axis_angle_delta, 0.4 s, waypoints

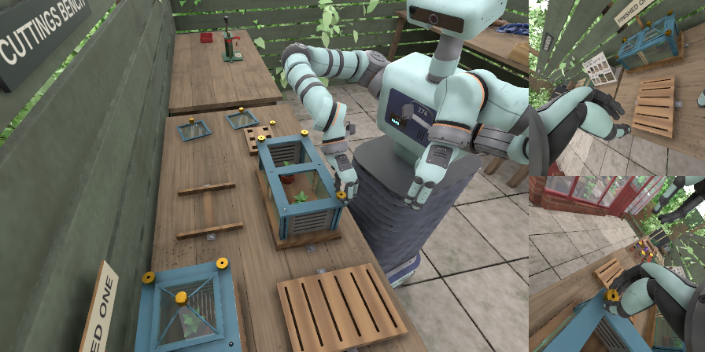R 460 115 177, 2 0 -100, 9 100 1, 17, tips 13 24 104, 20 54 105, 5 54 105. L 429 260 292, 0 0 -100, -82 -57 0, 17, tips 13 -24 105, 20 -54 105, 5 -54 105. Base. Camera 846 443 690, -32 -65 -69, -89 45 -1

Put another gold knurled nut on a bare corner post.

right position: 0.0 0.0 0.6; gripper: 0.2; thumb: 0.1 1.3 -0.4; index: -0.1 -0.5 -0.2; middle: 0.0 -0.7 -0.3
left position: 0.0 0.0 0.0; thumb: 0.0 0.0 0.0; index: 0.0 0.0 0.0; middle: 0.0 0.0 0.0
base: 0.0 0.0 0.0
